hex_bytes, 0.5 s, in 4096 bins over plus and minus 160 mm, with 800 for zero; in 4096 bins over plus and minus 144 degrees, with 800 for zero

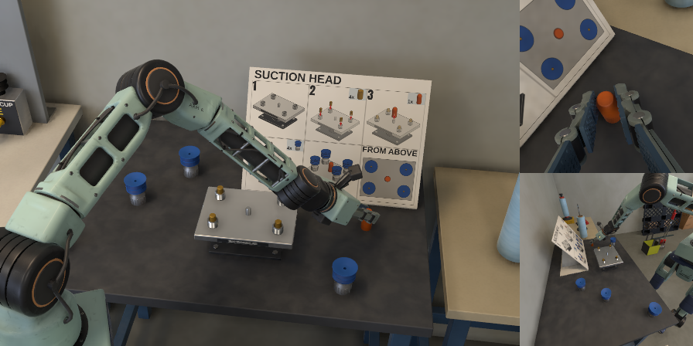R 240 1060 1128, 59 66 46, 62 -1 -79, 22. Base. Camera 1930, 0 64 77, 100 0 0

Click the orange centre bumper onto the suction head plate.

8A16EA4CE81E8027E5FF9800800800
